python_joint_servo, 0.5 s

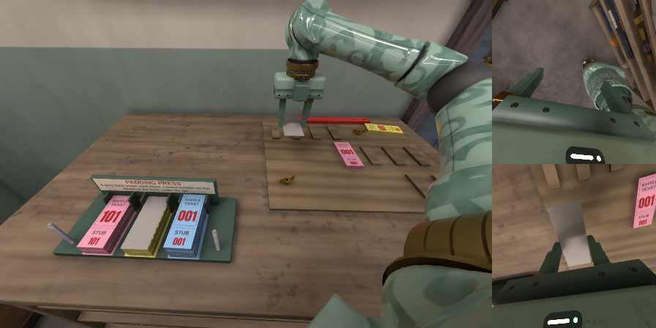R joints 130 72 -99 99 147 -131 115, 490 -425 134, 0 -1 -100, -63 -78 1, 49. L joints -33 76 64 139 147 -136 89, 320 403 58, 0 0 -100, 0 -100 0, 110. Torso joints 196. Base. Head -37 41. Camera 199 -51 386, 60 -45 -66, -60 -80 0
right.servo_j([2.266, 1.250, -1.720, 1.732, 2.559, -2.278, 1.999])
right.gripper.move(0.049)
left.servo_j([-0.571, 1.332, 1.114, 2.424, 2.561, -2.376, 1.561])
left.gripper.move(0.110)
torso.move(0.196)
base.move(0.000, 0.000, 0.000)
head.move(-0.643, 0.724)

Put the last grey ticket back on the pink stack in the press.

right.servo_j([2.283, 1.020, -1.756, 1.866, 2.563, -2.100, 2.240])
right.gripper.move(0.044)
left.servo_j([-0.571, 1.331, 1.116, 2.424, 2.563, -2.377, 1.561])
